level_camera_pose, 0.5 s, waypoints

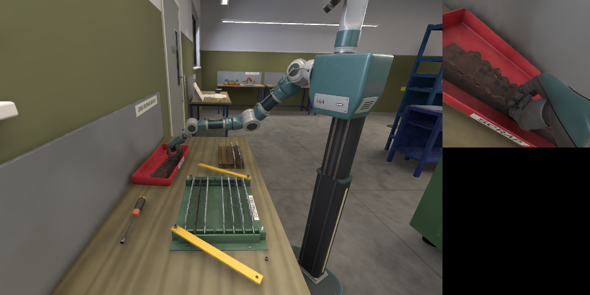R -258 508 1065, 0 100 1, -100 0 6, 0, tips 16 44 123, 24 55 125, 6 55 124, -10 43 56, -22 41 51. Base. Camera 553, 1 38 93, 100 -2 0
R436627516500600501400500506000t500500500i500500500m500500500r500500500l500500500 B500500500

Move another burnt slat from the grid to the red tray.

R431629516500600501400500506000t507542470i493475486m498477485l501498501
